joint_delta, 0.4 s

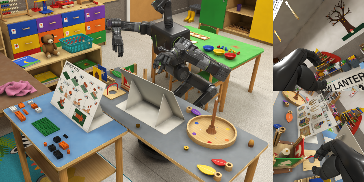R joints 103 36 -70 111 96 -69 3, 446 -13 973, 5 5 -100, 29 96 6, 21, tips 15 29 125, 24 64 126, 7 65 125, -10 40 66, -21 39 60. L joints 144 104 -108 140 24 -72 65, 442 475 1072, 67 37 -64, -56 -31 -77, 46, tips 15 -16 124, 24 -77 125, 6 -77 125, -10 -41 66, -22 -39 60. Torso joints 172. Base. Camera 1268 1744 1812, -41 -76 -51, -88 47 2

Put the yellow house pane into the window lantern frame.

R518496441457324494757502t500499500i500500500m500501500r500500500l500501499 L502500503500503499498499t500500500i500499500m500499500r500500500l500500500 T499 B500500500
